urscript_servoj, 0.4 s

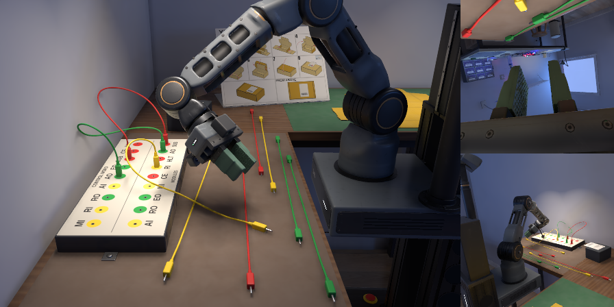R joints -23 32 95 43 91 42, 379 273 114, -69 45 -57, -55 -83 1, 28. Torso joints 437. Base. Camera 373 971 442, 4 -92 -40, -100 -4 0
servoj([-0.3985, 0.5604, 1.6628, 0.7455, 1.5858, 0.7274])
rq_move(180)
set_torso([0.437])
set_base([0.000, 0.000, 0.0000])

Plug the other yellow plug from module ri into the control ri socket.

servoj([-0.4298, 0.6640, 1.7251, 0.8937, 1.5316, 0.6550])
set_base([0.000, 0.000, -0.0002])
